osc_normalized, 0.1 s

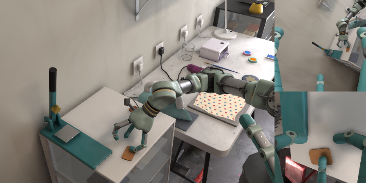R 505 -389 26, 60 8 -79, -79 -10 -61, 56, tips 0 -35 136, 30 17 136, -30 23 138. L 366 70 432, 12 -99 -7, -91 -8 -42, 142, tips 0 82 147, 71 -41 147, -71 -41 147. Camera 583 337 792, -14 -79 -59, -99 16 1

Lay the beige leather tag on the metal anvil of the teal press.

[0.003, 0.030, 0.011, 0.003, 0.001, 0.095, 0.22, 0.000, 0.000, 0.000, 0.000, 0.000, 0.000, 0.000, -0.026, -0.006, 0.000, 0.000, 0.000, 0.000, 0.000, 0.000, -1.00, 0.000, 0.000, 0.000, 0.000, 0.000, 0.000, 0.000, 0.000, 0.000]
